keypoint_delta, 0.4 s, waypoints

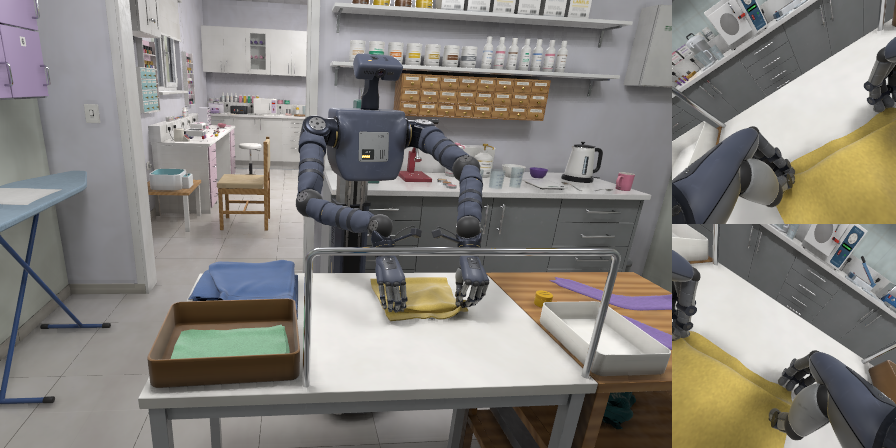R 198 574 1070, 14 99 4, 13 3 -99, 34, tips 15 22 124, 21 71 125, 4 71 125, -13 71 122, -28 73 109. L 380 573 1084, -14 99 -2, -12 0 99, 0, tips 16 -39 122, 20 -46 124, 4 -48 126, -13 -47 121, -28 -49 109. Base. Camera 614, 1 31 95, 100 -4 0

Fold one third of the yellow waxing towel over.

R500504499500500496499500505t500500500i500501500m501500499r500501500l500500500 L500500500t502477489i498516492m501509495r500500500l500500500 B500500500
